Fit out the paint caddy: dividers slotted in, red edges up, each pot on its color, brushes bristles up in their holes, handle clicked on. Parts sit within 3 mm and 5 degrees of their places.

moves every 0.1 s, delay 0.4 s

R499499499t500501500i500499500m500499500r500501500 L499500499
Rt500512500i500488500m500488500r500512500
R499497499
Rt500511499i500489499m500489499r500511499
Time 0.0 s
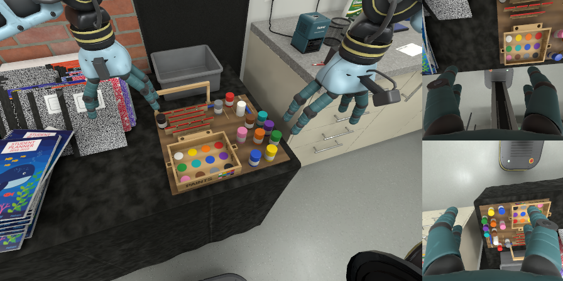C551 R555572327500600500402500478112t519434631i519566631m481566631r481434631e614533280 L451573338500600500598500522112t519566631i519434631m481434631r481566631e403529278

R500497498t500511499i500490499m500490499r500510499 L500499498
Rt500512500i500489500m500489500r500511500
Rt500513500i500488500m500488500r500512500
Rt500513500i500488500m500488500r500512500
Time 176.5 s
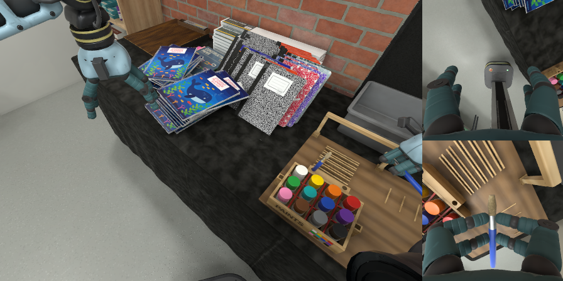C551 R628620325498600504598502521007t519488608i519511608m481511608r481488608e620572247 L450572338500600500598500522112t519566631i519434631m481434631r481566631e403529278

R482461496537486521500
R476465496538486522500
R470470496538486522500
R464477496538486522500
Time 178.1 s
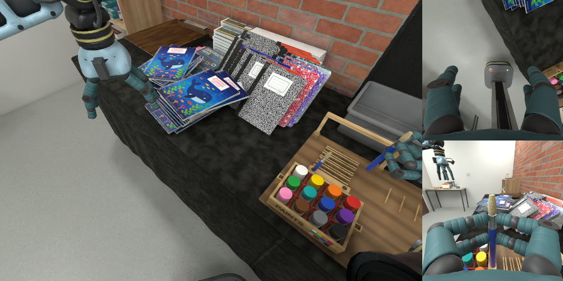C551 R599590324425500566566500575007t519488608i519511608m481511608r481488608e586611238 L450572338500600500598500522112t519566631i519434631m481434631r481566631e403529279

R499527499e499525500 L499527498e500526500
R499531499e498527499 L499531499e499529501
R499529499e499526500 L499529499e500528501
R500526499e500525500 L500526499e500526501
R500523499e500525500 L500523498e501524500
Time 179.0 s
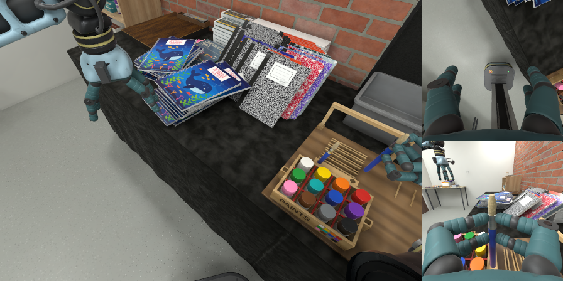C551 R599592324425500566566500575007t519488608i519511608m481511608r481488608e586612238 L450574338500600500598500522112t519566631i519434631m481434631r481566631e403531279

hold
hold
hold
hold
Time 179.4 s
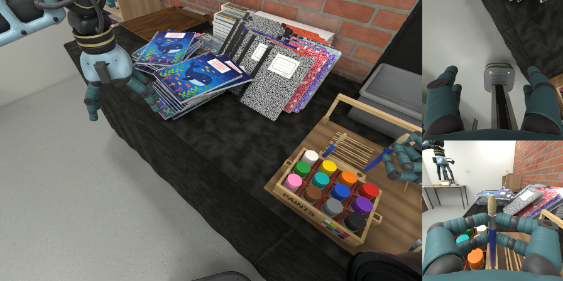C551 R599591324425500566566501575007t519488608i519511608m481511608r481488608e586612238 L450574338500600500598500522112t519566631i519434631m481434631r481566631e403530279

hold
R499504499501500500500
R499508499501500501500
R499509499
R499509499
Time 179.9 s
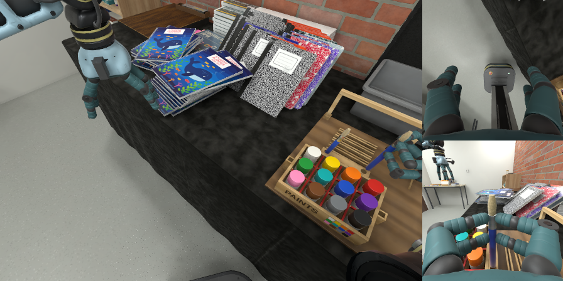C551 R599590324425500566566500575007t519488608i519511608m481511608r481488608e586611238 L450572338500600500598500522112t519566631i519434631m481434631r481566631e403529279

R499509499
R499508499
R499505499
hold
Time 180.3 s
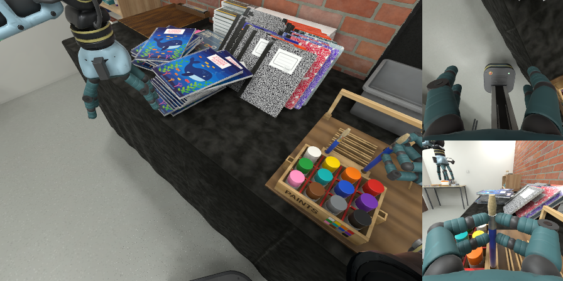C551 R599593324425498566566500575007t519488608i519511608m481511608r481488608e585611238 L450572338500600500598500522112t519566631i519434631m481434631r481566631e403529279

hold
hold
R500507499
R500514499
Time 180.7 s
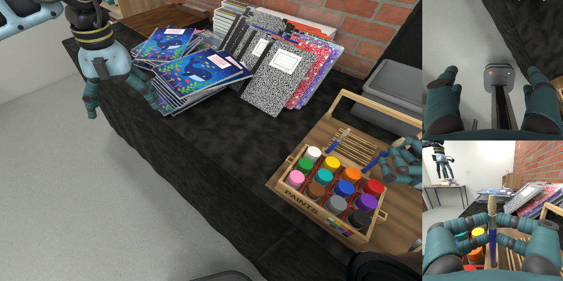C551 R599595324425498566566501575007t519488608i519511608m481511608r481488608e585612238 L450572338500600500598500522112t519566631i519434631m481434631r481566631e403529279

R500518499
R499516499i500495498r500506495
R499512499
R499508499
hold
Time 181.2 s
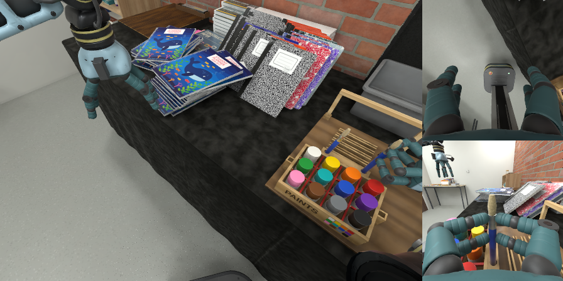C551 R599599324425498566566501575007t519488608i519511608m481511608r481488608e584612238 L450572338500600500598500522112t519566631i519434631m481434631r481566631e403529279

hold
R499500499
hold
hold
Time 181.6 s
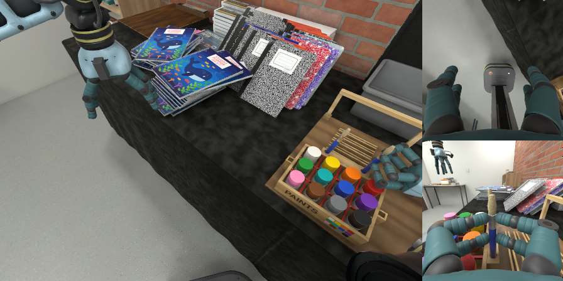C551 R599603324425498566566501575007t519488608i519511608m481511608r481489607e583612238 L450572338500600500598500522112t519566631i519434631m481434631r481566631e403529279

Rt500502499i500497499m500497499r500503498
Rt500500499i500501500m500499500r500500501
Rt500498500i500502500m500502500r500498500
hold
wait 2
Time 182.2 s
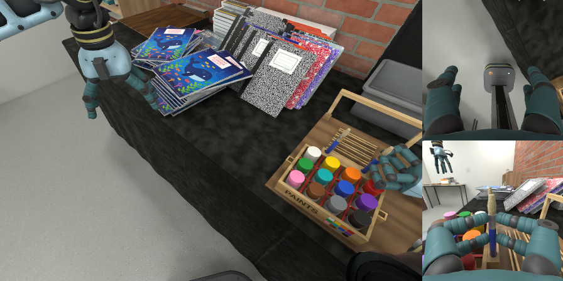C551 R599603324425499566566501575008t519488608i519512609m481512608r481488608e583612238 L450572338500600500598500522112t519566631i519434631m481434631r481566631e403529279

R503499495
R510499489
R515496486i500501500
R514491486m500501501r500499501
R510489490t500499501i500502500
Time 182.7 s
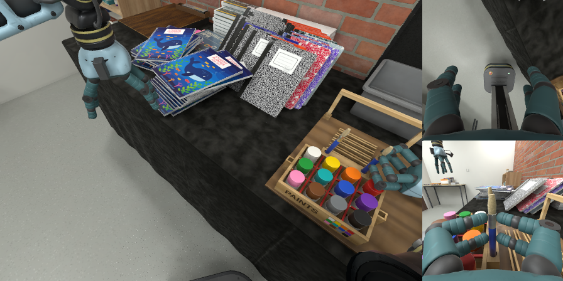C551 R599603324425499566566501575011t519486608i519513609m481513608r481486608e583612238 L450572338500600500598500522112t519566631i519434631m481434631r481566631e403529279

hold
Rr500499501
Rm500501500
hold
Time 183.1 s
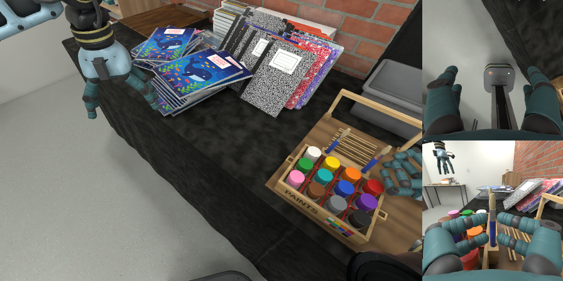C551 R604601319425499566566501575012t519486608i519514609m481514608r481486608e586611236 L450572338500600500598500522112t519566631i519434631m481434631r481566631e403529279

hold
hold
hold
Rt500498502i500501502m500502502r500498502
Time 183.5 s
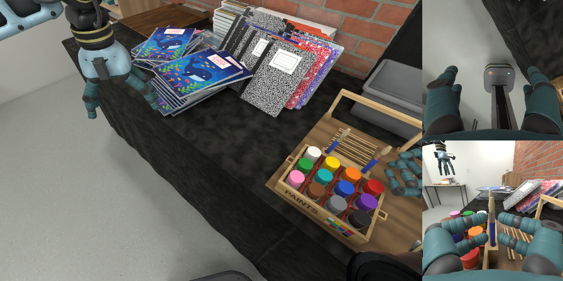C551 R605601319425499566566501575014t519485609i519515609m481515609r481485609e586611236 L450572338500600500598500522112t519566631i519434631m481434631r481566631e403529279

Rt500489512i500510512m500511512r500489512
Rt500473521i500529522m500529522r500471522
Rt500458519i500540520m500540520r500460520
Rt500464509i500536511m500536511r500464511
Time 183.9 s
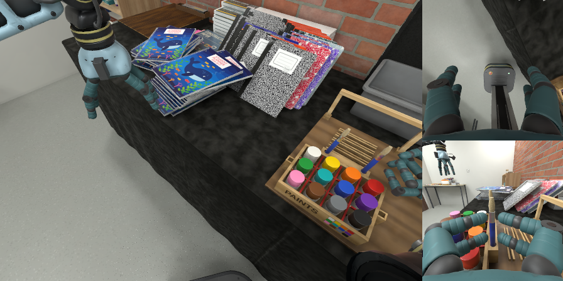C551 R605601319425499566566501575015t519485610i519515609m481515609r481485609e586611236 L450572338500600500598500522112t519566631i519434631m481434631r481566631e403529279

Ri500526502m500526502r500474502
Rt500490499i500514499m500514499r500486499
hold
hold
